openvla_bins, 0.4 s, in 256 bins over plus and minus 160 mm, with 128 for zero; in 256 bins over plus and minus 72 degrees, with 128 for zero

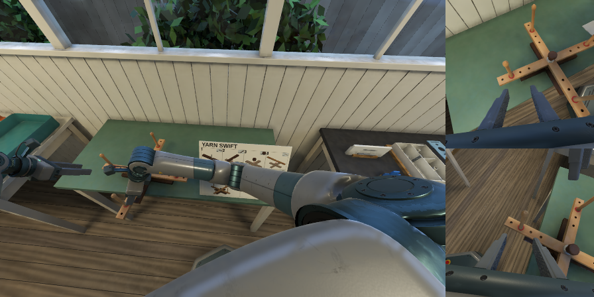R -382 190 652, -51 60 62, -16 -77 61, 60. L -612 92 683, 21 18 96, 91 33 -26, 50. Base. Head -24 51. Camera 804, 0 -62 -78

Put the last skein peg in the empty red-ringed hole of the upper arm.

135 102 64 127 129 128 120 128 128 128 128 128 128 100 128 128 128 128 128
